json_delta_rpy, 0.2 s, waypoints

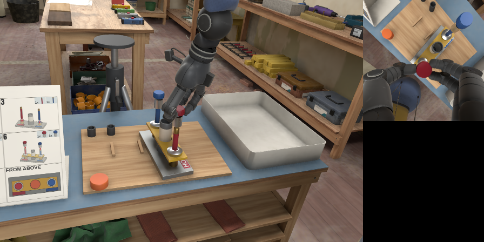R 671 3 196, 26 8 -96, 37 -93 3, 24, tips 0 -25 158, 15 21 160, -15 22 160. Camera 131 467 582, 65 -58 -50, -62 -78 9

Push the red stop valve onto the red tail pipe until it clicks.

{"arm": {"position": {"x": 0.0, "y": -0.1, "z": -14.0}, "grip": 0.06, "thumb": {"thumb_x": 0.0, "thumb_y": 14.7, "thumb_z": -6.9}, "index": {"index_x": 0.0, "index_y": -12.9, "index_z": -5.8}, "middle": {"middle_x": 0.0, "middle_y": -12.9, "middle_z": -5.9}}}
